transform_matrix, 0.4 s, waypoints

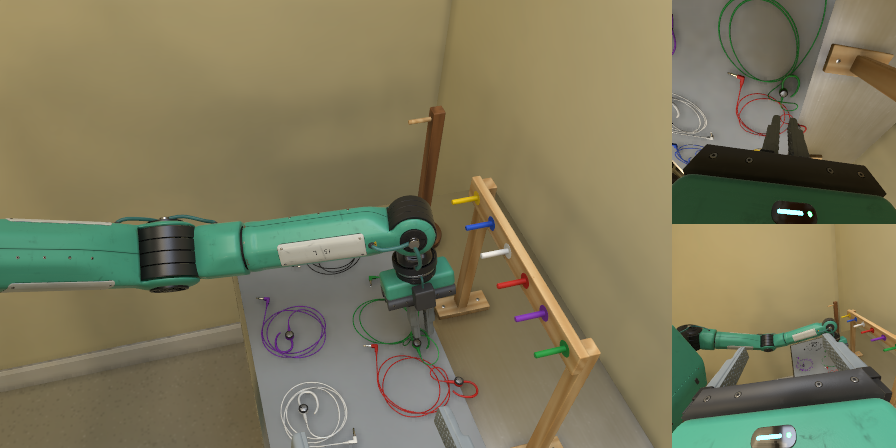R 582 -124 494, -1 99 -10, 99 0 -12, 110. L 790 228 78, 11 -25 -96, 99 -2 11, 12. Camera 491 -336 977, 18 67 -72, 97 -25 1
right matrix: 0.120 0.993 -0.014 0.582 0.105 0.002 0.994 -0.124 0.987 -0.121 -0.104 0.494; gripper: 0.110
left matrix: 0.050 0.993 0.105 0.790 0.969 -0.023 -0.247 0.228 -0.243 0.114 -0.963 0.078; gripper: 0.012

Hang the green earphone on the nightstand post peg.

right matrix: 0.119 0.993 -0.015 0.582 0.105 0.002 0.994 -0.124 0.987 -0.120 -0.104 0.493
left matrix: 0.013 1.000 -0.004 0.792 0.966 -0.013 -0.259 0.217 -0.259 -0.001 -0.966 0.046
